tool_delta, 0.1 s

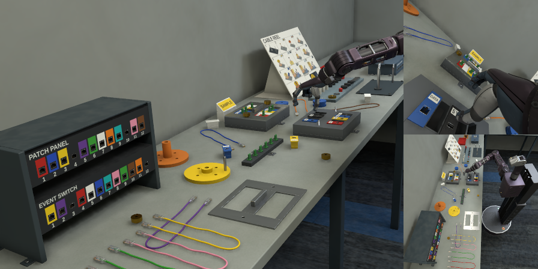R 335 450 1589, -15 98 10, -80 -18 57, 60, tips 13 3 104, 20 76 105, 6 76 105, -8 34 56, -18 33 50. Base. Camera 529, -2 32 95, 100 8 0

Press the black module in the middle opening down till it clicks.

R500496509500500500501t500500500i500501500m500501500r500500500l500500500
